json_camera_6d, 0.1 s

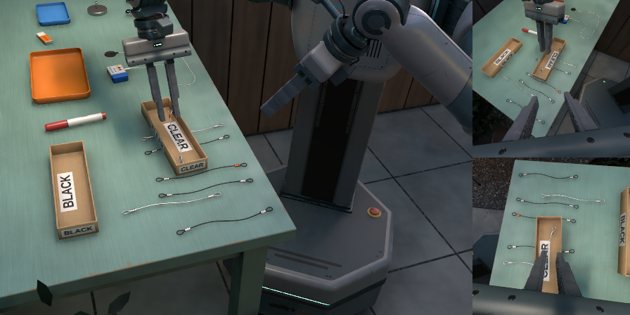R -143 -94 1114, 12 90 42, -95 23 -22, 21. L 75 -102 942, -51 43 74, 53 -52 67, 56. Camera 741, 6 -76 -65
{"right": {"position": [-0.143, -0.094, 1.114], "rotation": [0.293, 0.376, -0.879, -0.949, 0.229, -0.218], "gripper": 0.021}, "left": {"position": [0.075, -0.102, 0.942], "rotation": [-0.674, -0.738, -0.039, 0.532, -0.522, 0.666], "gripper": 0.056}}

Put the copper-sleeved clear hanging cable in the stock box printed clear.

{"right": {"position": [-0.158, -0.107, 1.063], "rotation": [0.294, 0.377, -0.879, -0.948, 0.229, -0.219], "gripper": 0.021}, "left": {"position": [0.075, -0.102, 0.941], "rotation": [-0.674, -0.737, -0.039, 0.532, -0.522, 0.666], "gripper": 0.056}}
